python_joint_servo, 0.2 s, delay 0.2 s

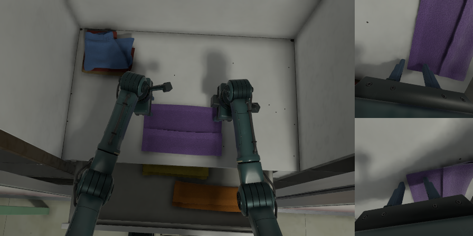R joints 46 -5 -7 50 11 -94 101, 580 -117 803, 0 17 -99, -100 2 1, 49. L joints 48 0 -21 49 25 -92 -74, 585 111 808, 1 -16 -99, -100 1 -1, 46. Torso joints 425. Base. Camera 237 15 1916, 27 0 -96, 5 -100 1
right.servo_j([0.794, -0.094, -0.123, 0.871, 0.189, -1.646, 1.758])
right.gripper.move(0.049)
left.servo_j([0.840, 0.001, -0.375, 0.855, 0.429, -1.604, -1.293])
left.gripper.move(0.046)
torso.move(0.425)
base.move(0.000, 0.000, 0.000)

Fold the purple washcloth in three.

right.servo_j([0.793, -0.094, -0.122, 0.833, 0.188, -1.610, 1.750])
right.gripper.move(0.042)
left.servo_j([0.834, -0.002, -0.378, 0.822, 0.426, -1.568, -1.303])
left.gripper.move(0.042)
